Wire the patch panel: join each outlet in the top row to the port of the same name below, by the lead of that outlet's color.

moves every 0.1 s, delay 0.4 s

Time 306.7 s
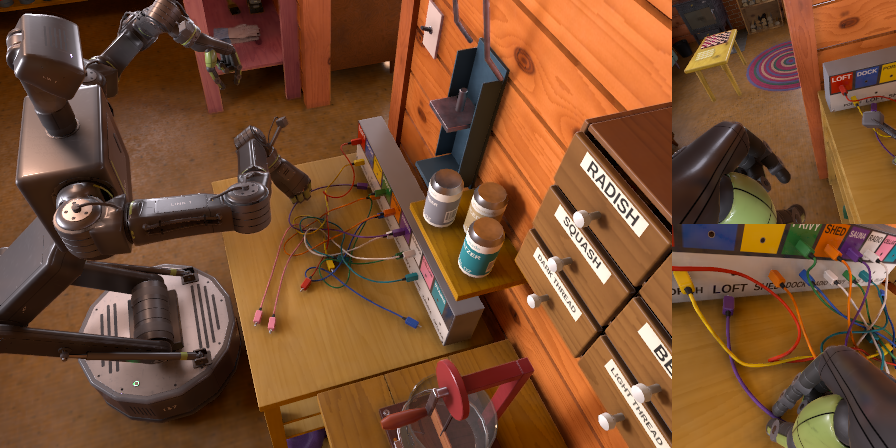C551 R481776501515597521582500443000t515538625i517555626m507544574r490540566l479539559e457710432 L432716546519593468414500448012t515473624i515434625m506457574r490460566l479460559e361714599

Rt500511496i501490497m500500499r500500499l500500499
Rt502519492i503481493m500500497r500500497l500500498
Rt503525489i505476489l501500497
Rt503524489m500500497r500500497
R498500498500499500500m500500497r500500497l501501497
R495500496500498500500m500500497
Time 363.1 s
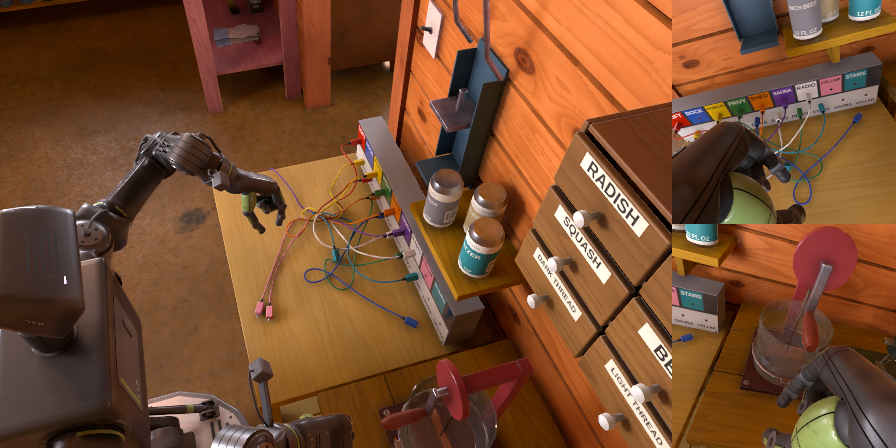C551 R500716323498593537600500505012t515528625i515565625m506544574r490541566l478539559e459694232 L469716427519593468414500449013t515472624i515434625m506456574r490460566l479461560e401718478

L517523516502504501500
L521530520503505501500
L524534523504506501500
L526535524504506501500
L526536524503506501500
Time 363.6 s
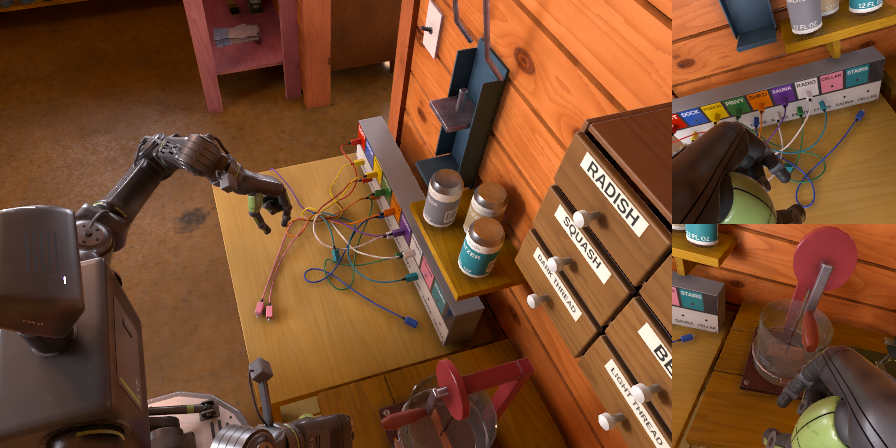C551 R500716323498593537600500505012t515528625i515565625m506544574r490541566l478539559e459694232 L472721430517593469413500451013t515472624i515434625m506456574r490460566l479461560e399721478

L526536523503506501500
L525535523504506501500
L523531520504505500500
L519525517503504500500
L514519513502503500500
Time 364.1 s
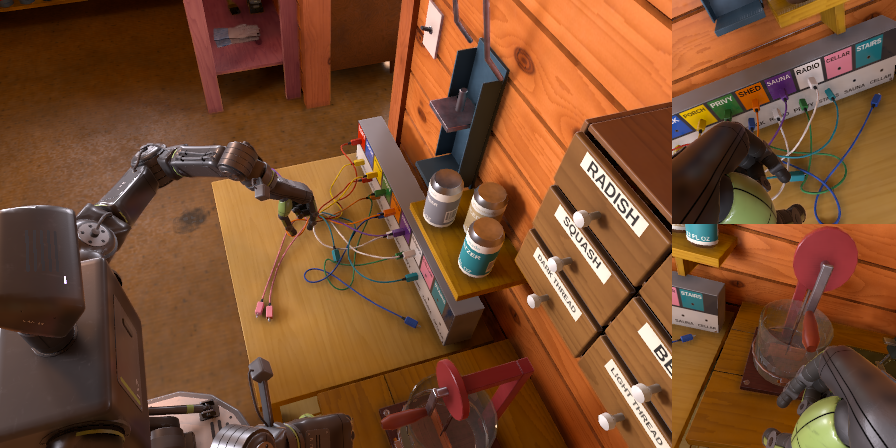C551 R500716323498593537600500505012t515528625i515565625m506544574r490541566l478539559e459694232 L485739443511596473408499461013t515472624i515434625m506456574r490460566l479461560e396728477

L510513509502502500500
L505506504
hold
hold
hold
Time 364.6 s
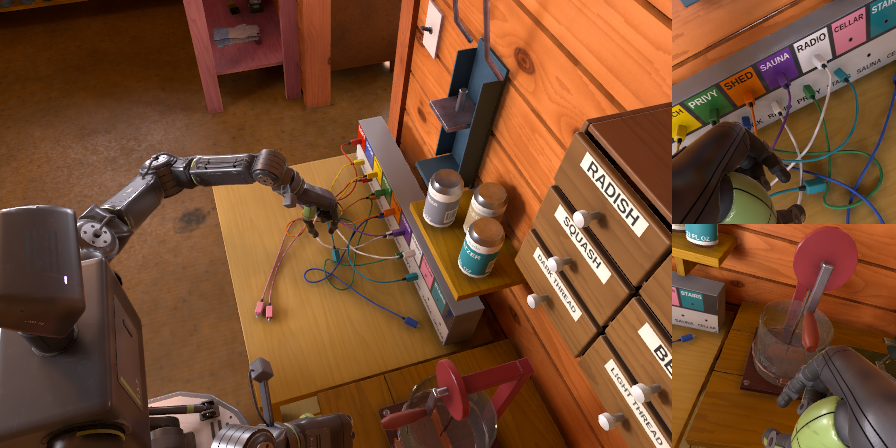C551 R500716323498593537600500505012t515528625i515565625m506544574r490541566l478539559e459694232 L496755453507597477405499470013t515472624i515434625m506456574r490460566l479461560e399733475

hold
L500503498501500499500t500499500
L501507495501501497500t500492498i501508498m500500499r500500499l500500499
L502510493501501497500t500499500i500501500m500500501r499500500l500501500
L502512494502500497500t501490497i502510497m500500499r500500499l500500499
L504517493502500496500t500503501i500497501m500500501r500500501l500500501
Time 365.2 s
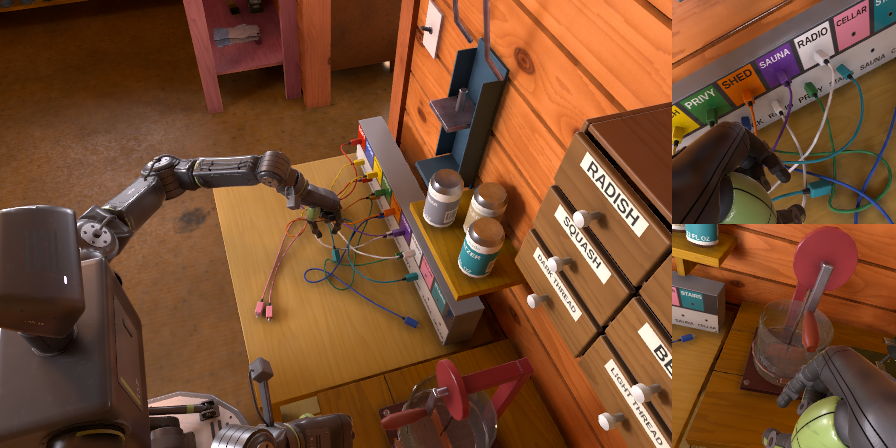C551 R500716323498593537600500505012t515528625i515565625m506544574r490541566l478539559e459694232 L498757454507597478404500470013t515472624i515434625m506456574r490460566l479461560e400734474

L505520493502500496500i499497501
L504518495501500497500
L503513497
L502510499
L502507500
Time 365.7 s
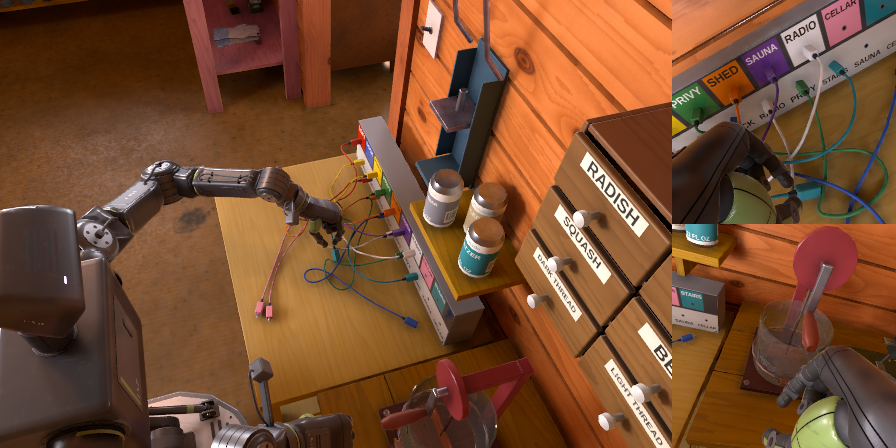C551 R500716323498593537600500505012t515528625i515565625m506544574r490541566l478539559e459694232 L500765451512598482404507471005t516467623i516439624m506456574r490460566l479461559e399737473

L501504500
L500502500
Li500499500
hold
hold
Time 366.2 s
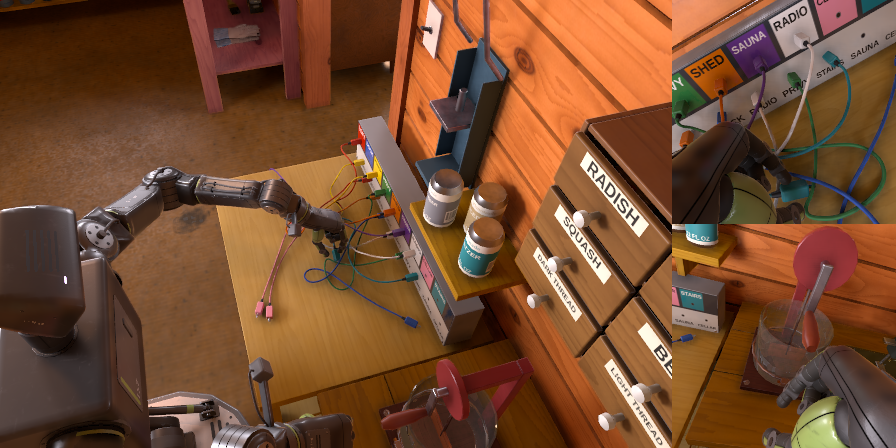C551 R500716323498593537600500505012t515528625i515565625m506544574r490541566l478539559e459694232 L502772450514597482405509471010t515471624i515436625m506456575r490460566l479461560e399741472

hold
L499500500499500498500
L499500501498501496500
L499501502497502495500i499500500
L499501502497503494500
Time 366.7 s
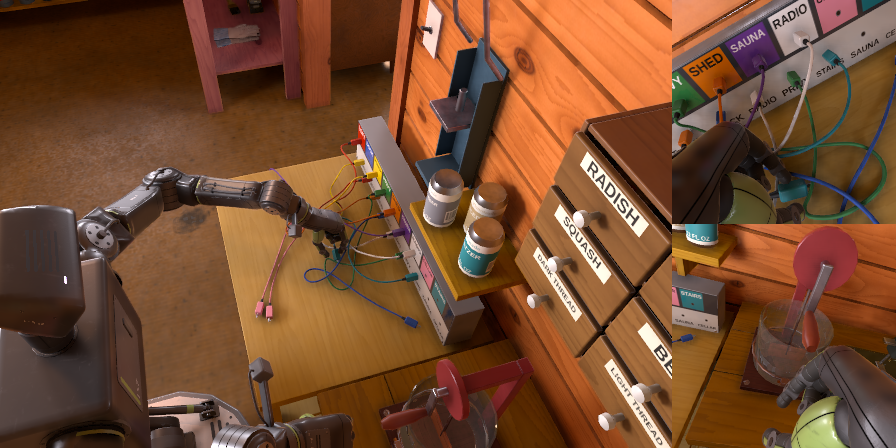C551 R500716323498593537600500505012t515528625i515565625m506544574r490541566l478539559e459694232 L502772450514597482405509471011t515471624i515435625m506456575r490460566l479461560e399741471

L499501502497503494500
L499500501497502495500
L500500501497502496500
L500500501498501497500
L499500501499501498500
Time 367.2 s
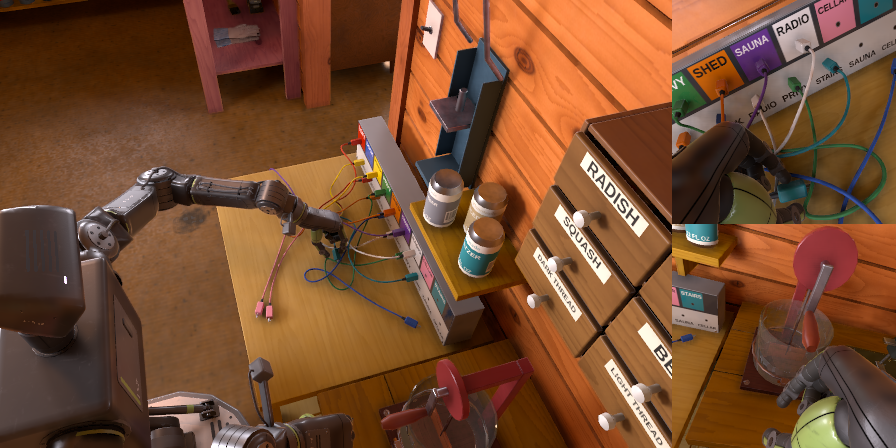C551 R500716323498593537600500505012t515528625i515565625m506544574r490541566l478539559e459694232 L502773451522595478405516474011t515471624i515435625m506456575r490460566l479461560e395742472

Li500501501
L500500500499500499500
Li500501500
L499499500500500500500
hold
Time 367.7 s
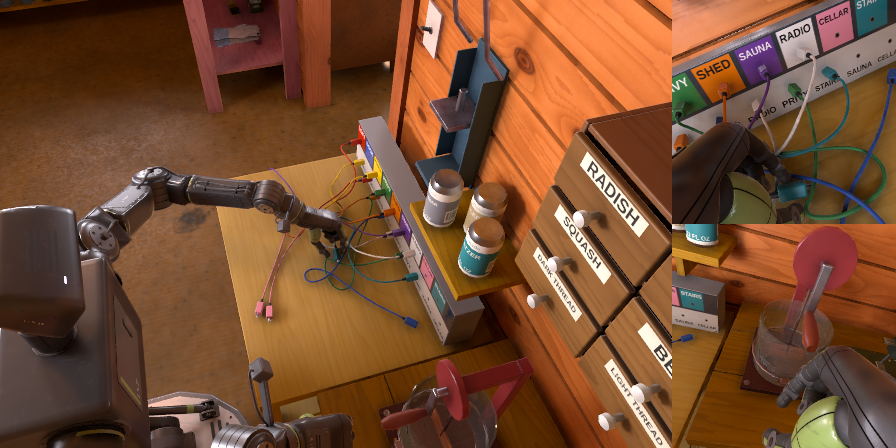C551 R500716323498593537600500505012t515528625i515565625m506544574r490541566l478539559e459694232 L502773451526593473405520476011t515471624i515435625m506456575r490460566l479461560e392742472

hold
hold
hold
L501501500t500495500i500502500
L502502501
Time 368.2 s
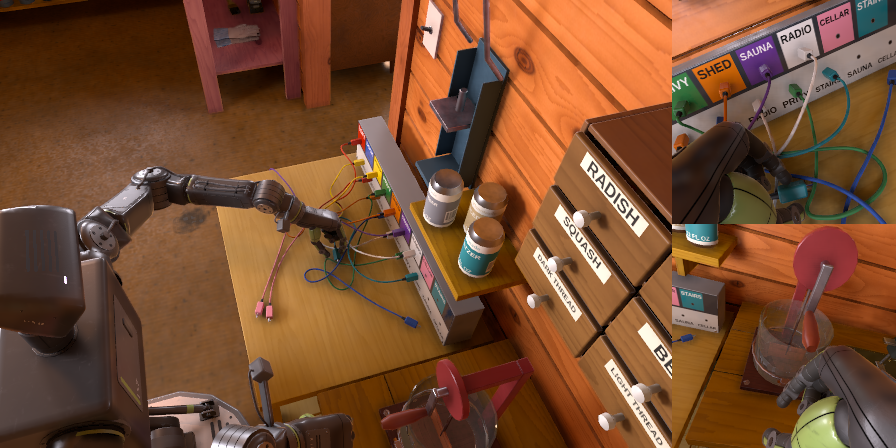C551 R500716323498593537600500505012t515528625i515565625m506544574r490541566l478539559e459694232 L502773451527592473405521476010t515471624i515435626m506456575r490460566l479461560e391742472

Lt500495500i500501500
Lt500495500
Lt500495500
Lt500497500
Lt500497498i501507498m500500499r500500499l500500499
L499499500t500495498i501510498m500500497r500500497l501500497
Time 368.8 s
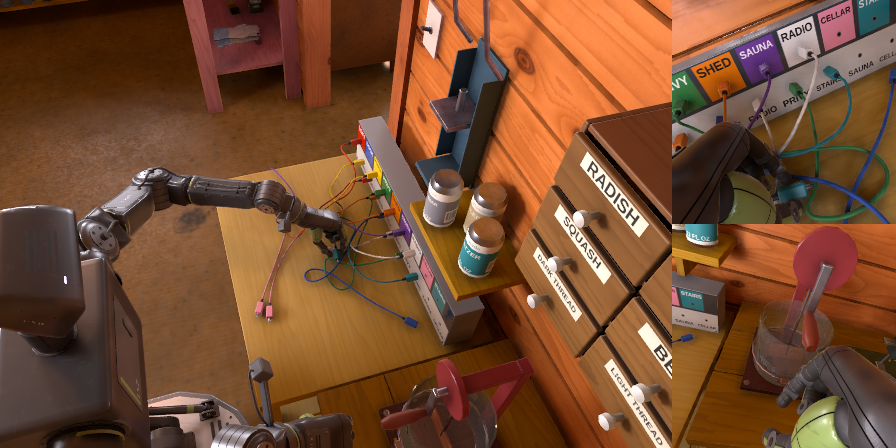C551 R500716323498593537600500505012t515528625i515565625m506544574r490541566l478539559e459694232 L503774452527592473405521476005t515466625i515437626m506456575r490460566l479461560e392742472

L497498500
L495496500500500501500t500496499i500504499m500500497r500500497l501500497
L493494500500500502500t501496499i501504499m500500497r500500497l500500497
L490491500499500504500t501495499m500500497r500500497
L487486499498500508500m500500497r500500497l500499498
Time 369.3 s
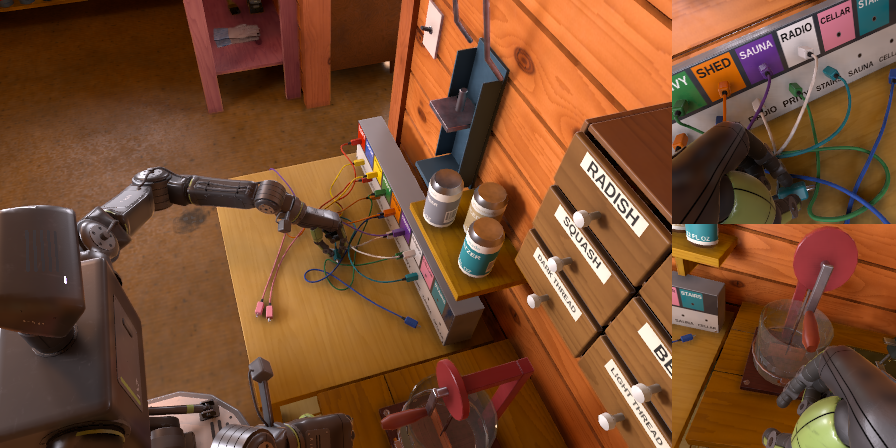C551 R500716323498593537600500505012t515528625i515565625m506544574r490541566l478539559e459694232 L503774452527592473405521476000t515462624i516441625m506456573r490460565l479461559e392742472

L485483497497500511500t500496499i500505499m500500497r500499498
L488485497498500509500m500500497l500499499
L492490497499501507500t500496499i501506498r500499499l500499499
L494493497499501505500t500495499i501506498r499499499
L496494498499500504500i501506498m500500499r499499498l500499499
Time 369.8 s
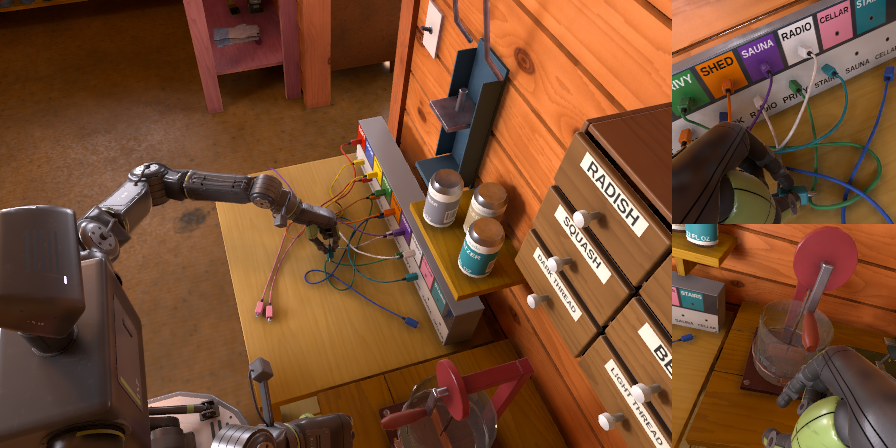C551 R500716323498593537600500505012t515528625i515565625m506544574r490541566l478539559e459694232 L498770451520594471404514476000t516460624i516442625m506456569r490460560l479461554e390739474

Lt501494498i501507498
hold
hold
hold
L498502500498502500500e497496502
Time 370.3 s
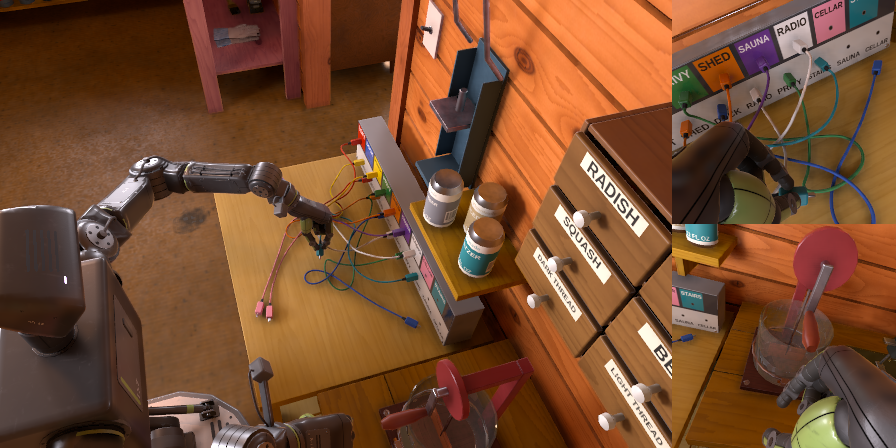C551 R500716323498593537600500505012t515528625i515565625m506544574r490541566l478539559e459694232 L493765450508595469403501476000t515460624i516442625m507456566r490458558l478459553e392735475

L496505500496504499500e494497502
L494511500493508499500
L492516500490510499500
L493513500492508498500
L496507500495505498500
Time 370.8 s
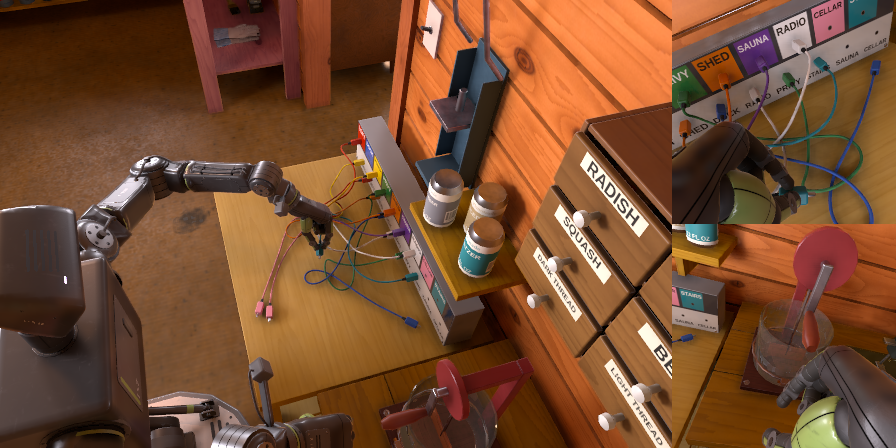C551 R500716323498593537600500505012t515528625i515565625m506544574r490541566l478539559e459694232 L493765450507594467403500477000t516460624i516442626m507456565r490458558l478459552e392735475

L498503500497504499500i501508497m500499499r500499499l500500499
L498502500498502500500t501494498m500499498
Lr500499499
Li501508497
hold
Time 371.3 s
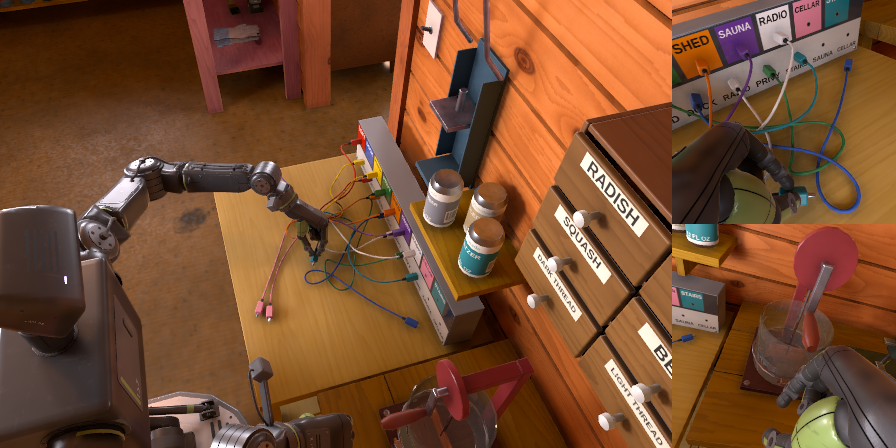C551 R500716323498593537600500505012t515528625i515565625m506544574r490541566l478539559e459694232 L490771449505589455400500491000t516460624i516442626m507456565r490458558l478459552e388737475

hold
Lt500497499i501504499
Lt499500500i500500501
Lt500502500i500498500
Lt500505500i499496499
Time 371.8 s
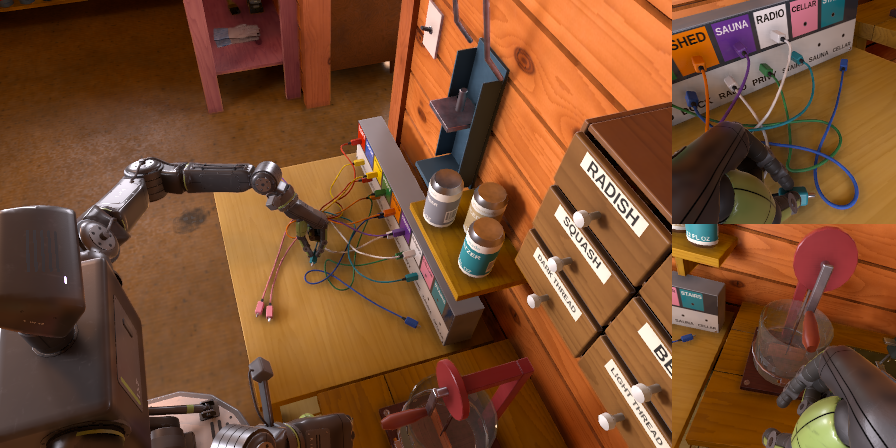C551 R500716323498593537600500505012t515528625i515565625m506544574r490541566l478539559e459694232 L490772449504588453400500493000t516460624i516442625m507455563r490457557l478459551e388737475

Lt500513500i499489499m500500502r500501502l500500501
Lm500499504r500502503l501501504
Lt500509500m500500505r500501503l500501503
Li500499500m500503505r500501507l501502505
Li500501500m500503505
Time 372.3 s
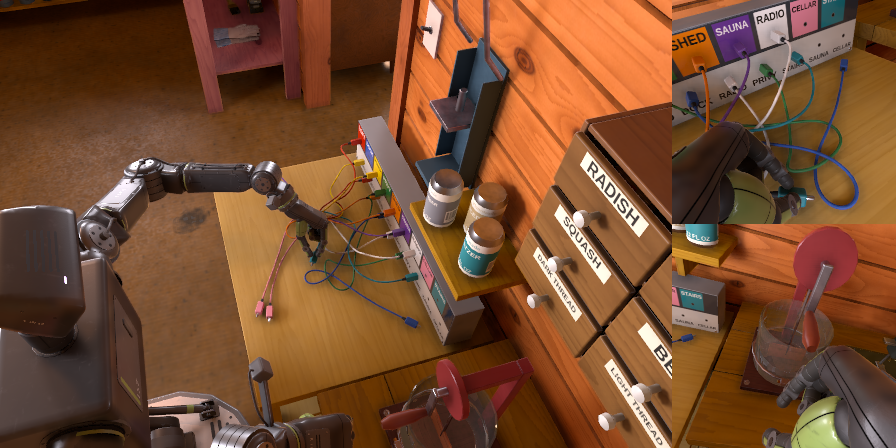C551 R500716323498593537600500505012t515528625i515565625m506544574r490541566l478539559e460694232 L490772449504588453400500493000t516462624i516440625m507455563r490457557l478459551e388737475

Lm500501505l501501504
hold
hold
Lm499499501r500501501
hold
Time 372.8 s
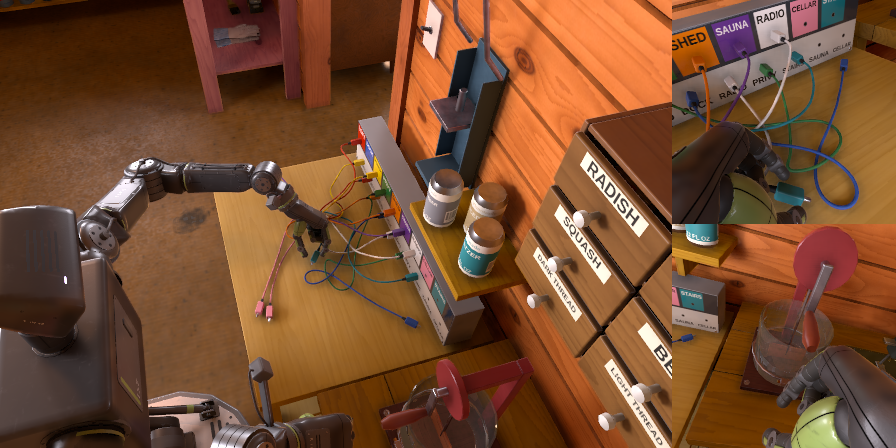C551 R500716323498593537600500505012t515528625i515565625m506544574r490541566l478539559e459694232 L490772449504588453400500493015t516474624i515431625m507457570r490459564l478461557e388737475

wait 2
L500500499501503499500
L500500500501506498500
L500499500501508498500
L500499500502509498500
L501500500502512496500
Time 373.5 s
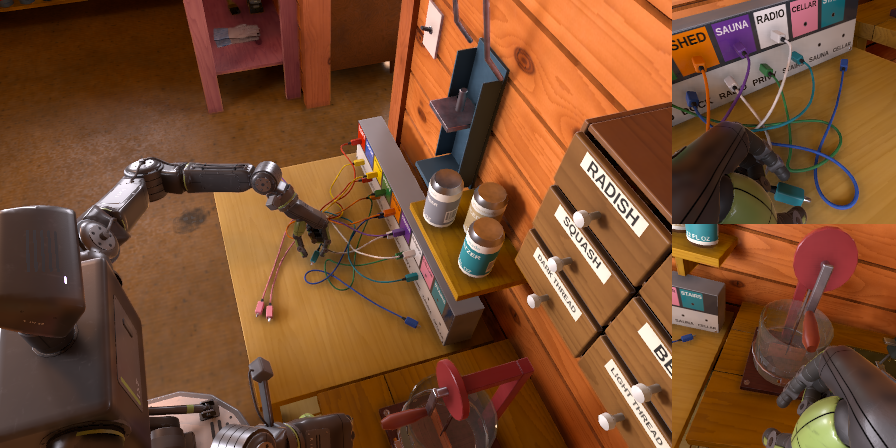C551 R500716323498593537600500505012t515528625i515565625m506544574r490541566l478539559e459694232 L490772449504588453400500493016t516475624i515431625m506456574r490460566l479461559e388737475

L501500500502515495500
L500500501503516495500
L500501501503516494500
L501501501502516494500
L501500500501516494500
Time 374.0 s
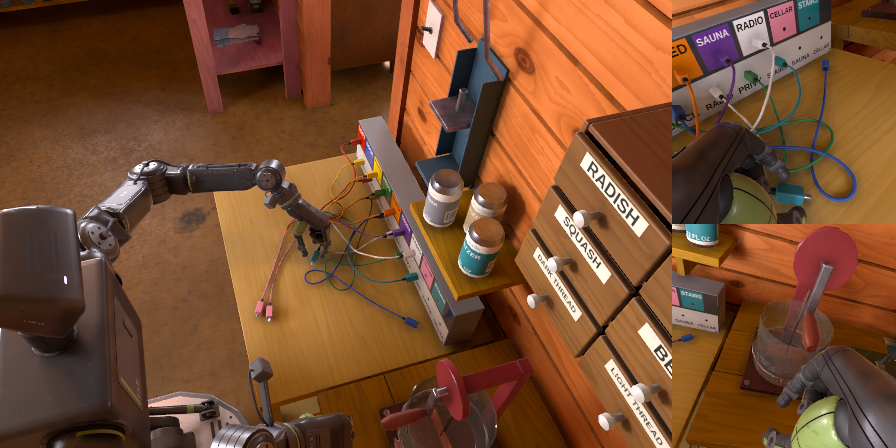C551 R500716323498593537600500505012t515528625i515565625m506544574r490541566l478539559e459694232 L490772449500589455401505509016t516475624i515431625m506456574r490460566l479461559e391739474

L500499500501513495500
L499500501501509497500
L499500500500506498500
L500499500500505499500
L500499500500503499500
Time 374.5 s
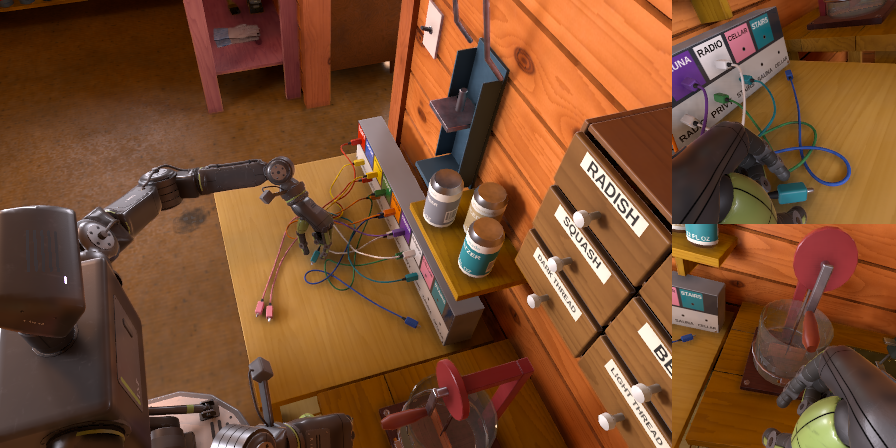C551 R500716323498593537600500505012t515528625i515565625m506544574r490541566l478539559e459694232 L490773450497591459409514539016t516475624i515431625m506456574r490460566l479461559e397742472

L500500500500502499500
hold
hold
L499499501t500497500i500504500
hold
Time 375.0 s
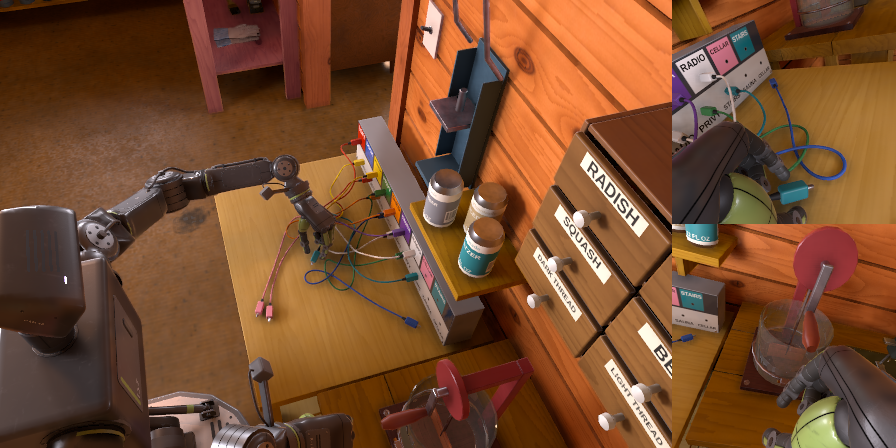C551 R500716323498593537600500505012t515528625i515565625m506544574r490541566l478539559e459694232 L490773450496592460415518550016t516475624i515431625m506456574r490460566l479461559e400743471

L499498501i500504500
Lt499497500i500504500
Li500504500
Lt499497500i500504500
Li500505500
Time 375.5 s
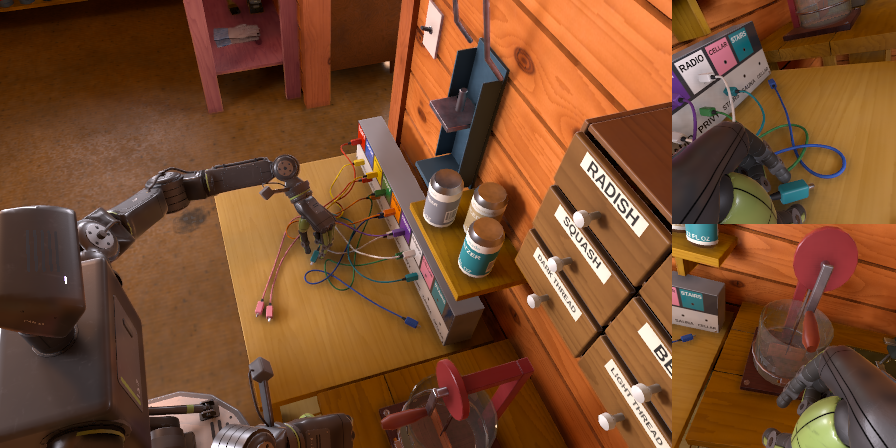C551 R500716323498593537600500505012t515528625i515565625m506544574r490541566l478539559e459694232 L490774451496592460416518550012t516472624i515434625m506456574r490460566l479461559e401743470

Lt500497500i500505500
L500497499i500505500
L500495499501500501500t501500500i500502499
L500492499t501494498i501507497m500500499r500499498l500500499
L500489499502500503500t501488496i502511495m500500497r500500497l501500497
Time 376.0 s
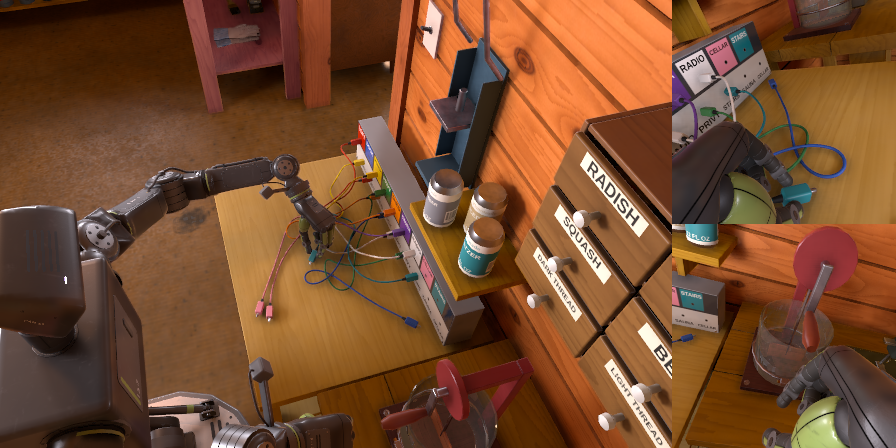C551 R500716323498593537600500505012t515528625i515565625m506544574r490541566l478539559e459694232 L490773451496592460415518550006t515469624i515440626m506456574r490460566l479461559e401743470

L501484497504500506500t501486496i502512496r500500497
L502481496505500508500m500500497r500500497l501499497
L502484496504500507500t502487496m500500497r500500497
L501490497503500505500m500500497r500500497l500500498
L500494498502500503500m500500497r500500497l500500498
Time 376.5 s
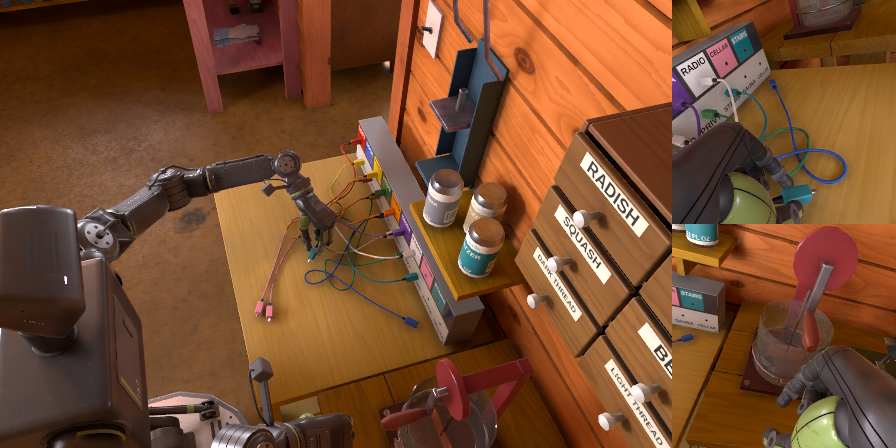C551 R500716323498593537600500505012t515528625i515565625m506544574r490541566l478539559e460694232 L490770451492592463415513551004t515468624i516443625m506456572r490460564l479461557e402741471

L500494499502500502500
L500496499m500500497r500499497l500499498
hold
Lm500500497l500499498
hold
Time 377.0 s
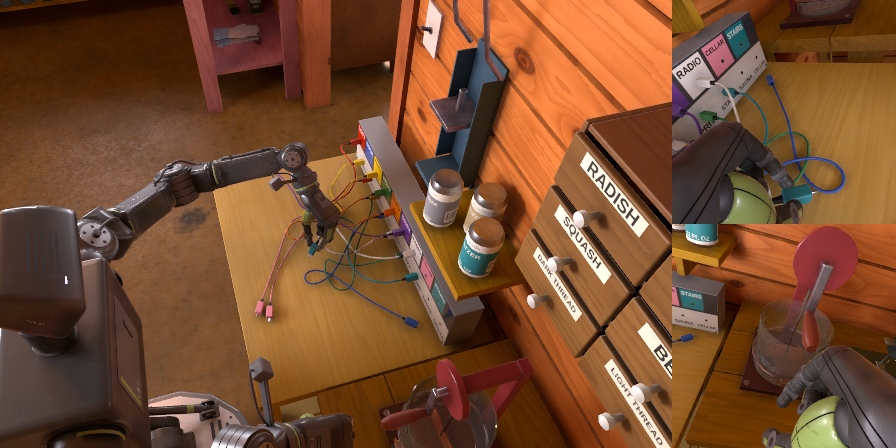C551 R500716323498593537600500505012t515528625i515565625m506544574r490541566l478539559e460694232 L491764449483593468414501551004t515468624i516443625m506456568r490460560l479460554e407737471

Lm500499497r500499499l500499499
hold
hold
L498498499r499499499
hold
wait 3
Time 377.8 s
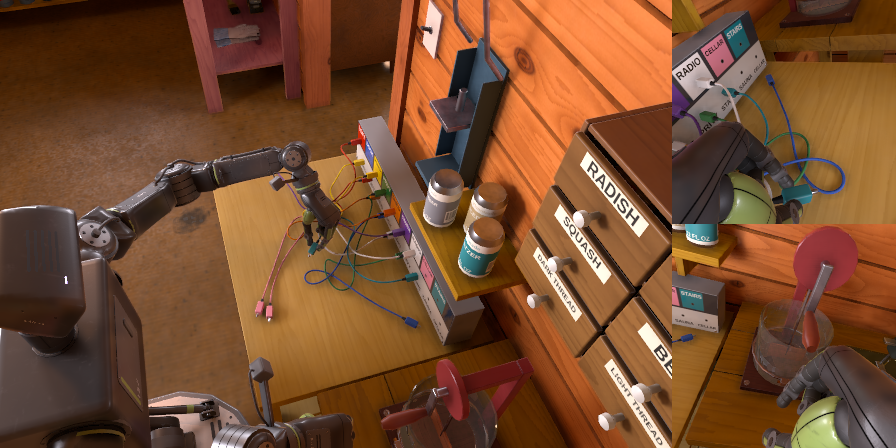C551 R500716323498593537600500505012t515528625i515565625m506544574r490541566l478539559e459694232 L491764449482593469414500551004t515468624i516443625m506454563r490458557l478458551e408736471

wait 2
L500498496499498501500
L502498492498495502500t503480492i503518492m500501501r500499500
L503497488497492502500t504473489i505524488
L504495484496489502500i505525488
L505494480495486502500t504472489i505525488e493500502
L506494475494485502500t504472488m500499499
L508494473494484501500
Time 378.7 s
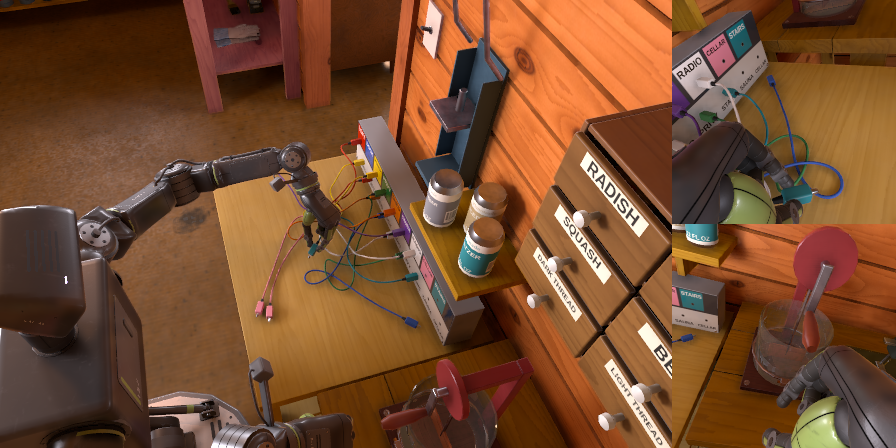C551 R500716323498593537600500505012t515528625i515565625m506544574r490541566l478539559e459694232 L491763448482593467412500548004t515467624i516443625m506455563r490458556l478458551e408737471

L509493471494484501500
L510493471494485501500
L511494471494485501500
L511494471495486500500
L511494471495488500500
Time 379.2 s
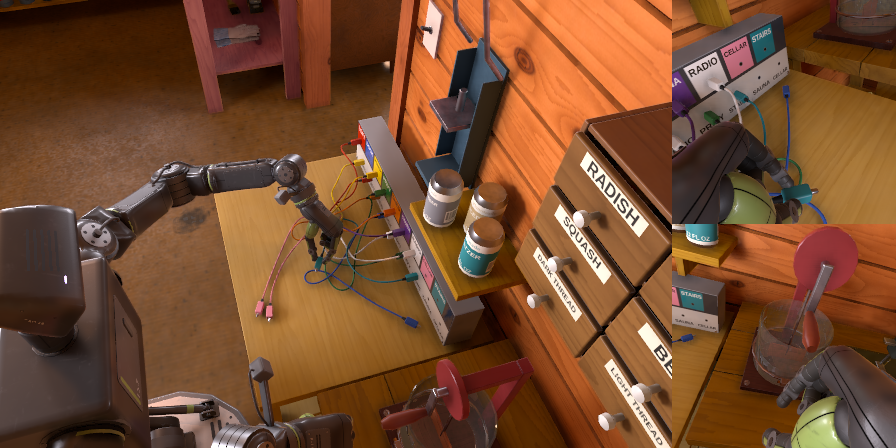C551 R500716323498593537600500505012t515528625i515565625m506544574r490541566l478539559e459694232 L495761436489588454403500524003t515467624i516443625m506455563r490457556l478458551e405738471

L512494471496489500500
L513494472497489499500
L514494472497489499500
L514495472497490500500
L514495472497492500500
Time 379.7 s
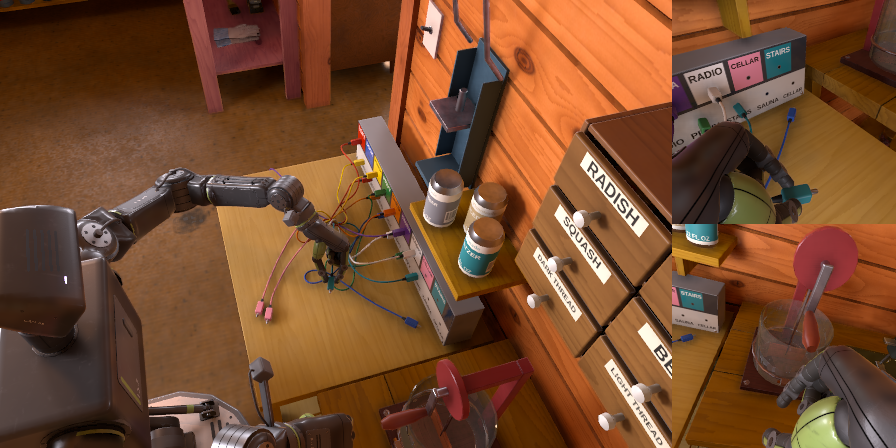C551 R500716323498593537600500505012t515528625i515565625m506544574r490541566l478539559e459694232 L502758420501583444400500498003t514466623i516443625m506454563r490457556l478458551e408741469

L514494473498493499500
L512495477499494499500t507473489
L510497482499495500500
L507497487499496500500
L504497491
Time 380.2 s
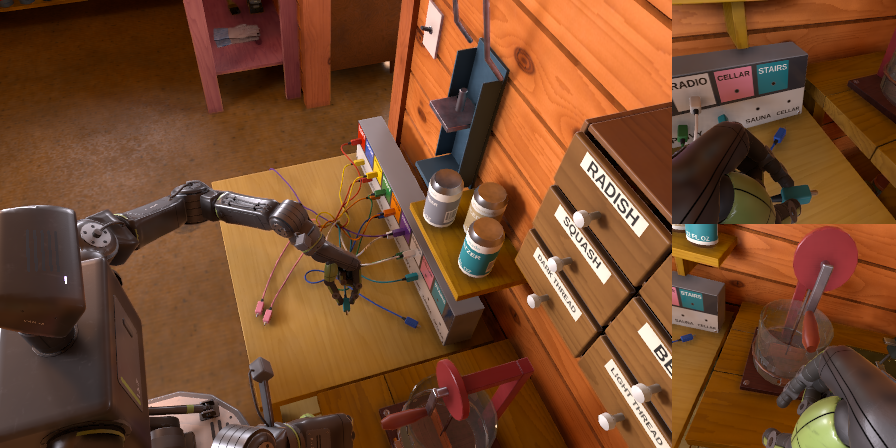C551 R500716323498593537600500505012t515528625i515565625m506544574r490541566l478539559e460694232 L511755405512580441402500479003t513466623i516443625m506454563r490457556l478458551e418745463

L501498495
hold
hold
hold
hold
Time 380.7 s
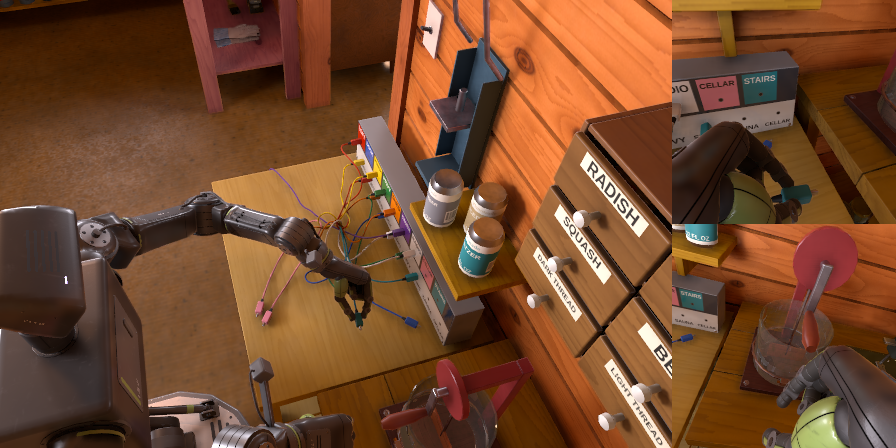C551 R500716323498593537600500505012t515528625i515565625m506544574r490541566l478539559e460694232 L516754395518579441404500471003t514466623i516443625m506454563r490457556l478458551e425747456

L503499494500498501500
L508498488499496502500
L513497481498495504500
L517497476497492505500e525496479
L522496474496488506500
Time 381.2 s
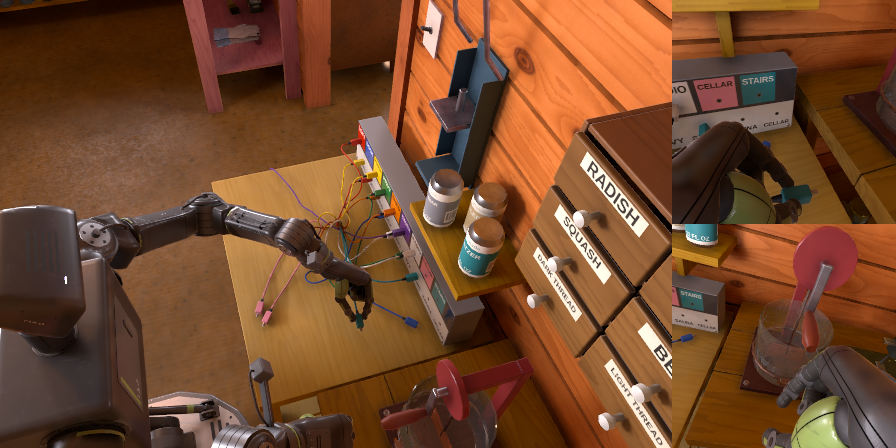C551 R500716323498593537600500505012t515528625i515565625m506544574r490541566l478539559e459694232 L516754395518579441404500471003t514466623i516443625m506454563r490457556l478458551e425747456

L524496476495485507500
L523496484495483506500
L520497493496482505500
L516498502497482504500t508473488
L512498508498481503500
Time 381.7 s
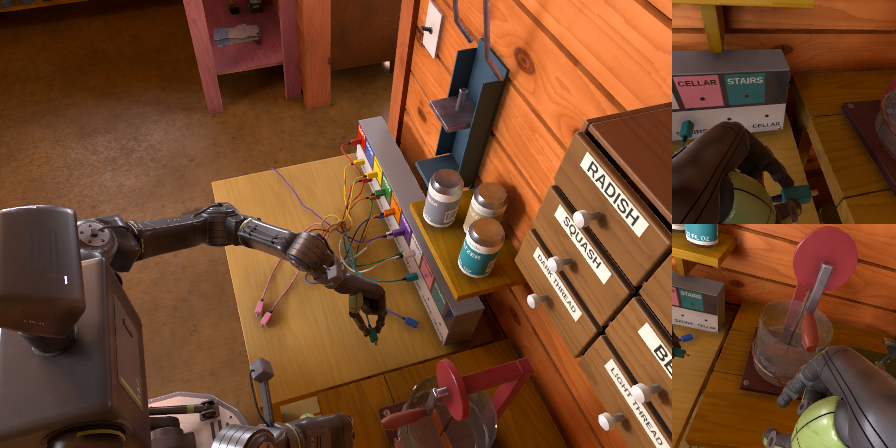C551 R500716323498593537600500505012t515528625i515565625m506544574r490541566l478539559e460694232 L525753385519577439409491459003t514466623i516443625m506454563r490457556l478458551e436746446

L510498510498480502500
L508499510498480501500
L506499510498481501500
L506499511498481501500e507496491
L506499511498481501500
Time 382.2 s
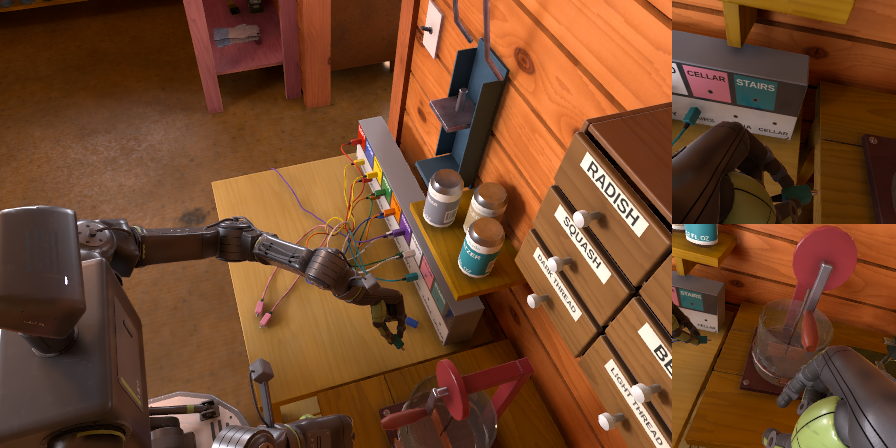C551 R500716323498593537600500505012t515528625i515565625m506544574r490541566l478539559e459694232 L536752383532575442428479433003t515466623i516443625m506454563r490457556l478458551e445744435

L505500511498481501500
L504500510498481501500
L504499511498481501500
L504499510498481501500
L504500510499481500500
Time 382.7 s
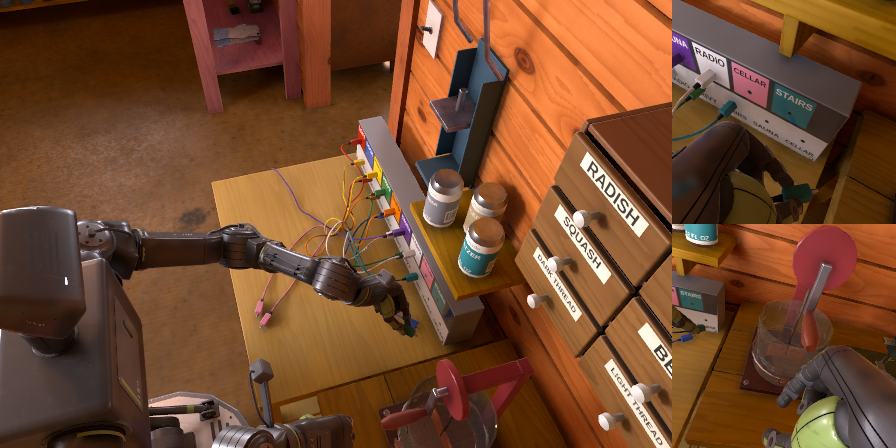C551 R500716323498593537600500505012t515528625i515565625m506544574r490541566l478539559e459694232 L540752388547574452454475415003t516466623i516443625m506454563r490457556l478458551e449743430

L504500510499481500500
L504499510498481500500t502473488i506528486
L504499510498481500500e508488488
L503500509498482500500e509482493
L503500509498484500500e508481495
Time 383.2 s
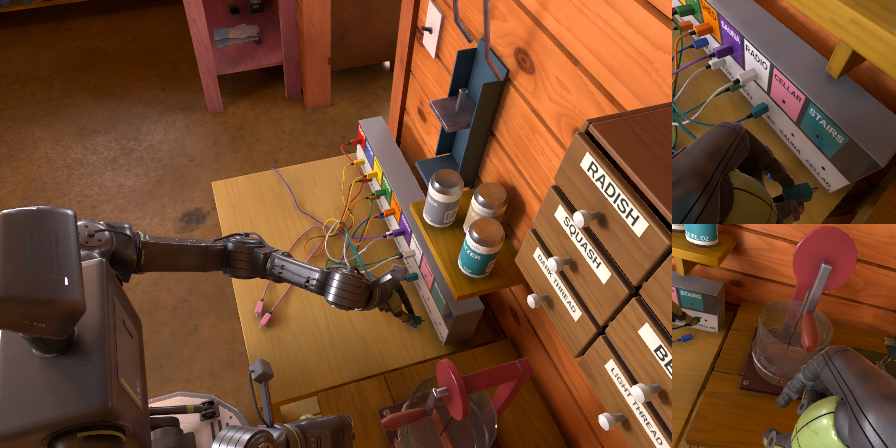C551 R500716323498593537600500505012t515528625i515565625m506544574r490541566l478539559e460694232 L543753394560574469487471405003t517466623i516443625m506454563r490457556l478458551e452741422

L502500508499486500500e507484494
L501499505499489500500e506487493
L501499504499492499500e504491495
L501499504499494499500e503492497
L500500503500496500500e502493498
